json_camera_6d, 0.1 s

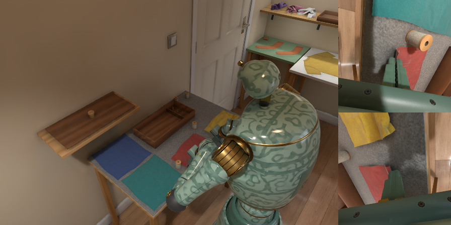R 253 172 1495, -35 47 81, 66 73 -14, 0. L 115 270 1374, -34 48 81, -66 -74 16, 2. Base. Camera 1106, -3 -78 -63
{"right": {"position": [0.253, 0.172, 1.495], "rotation": [0.662, -0.488, 0.569, 0.663, 0.735, -0.141], "gripper": 0.000}, "left": {"position": [0.115, 0.270, 1.374], "rotation": [-0.669, 0.482, -0.566, -0.660, -0.735, 0.155], "gripper": 0.002}, "base": [0.000, 0.000, 0.000]}

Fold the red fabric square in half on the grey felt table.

{"right": {"position": [0.254, 0.171, 1.494], "rotation": [0.662, -0.488, 0.569, 0.664, 0.735, -0.142], "gripper": 0.015}, "left": {"position": [0.116, 0.270, 1.374], "rotation": [-0.669, 0.482, -0.566, -0.660, -0.735, 0.155], "gripper": 0.009}, "base": [0.000, 0.000, 0.000]}
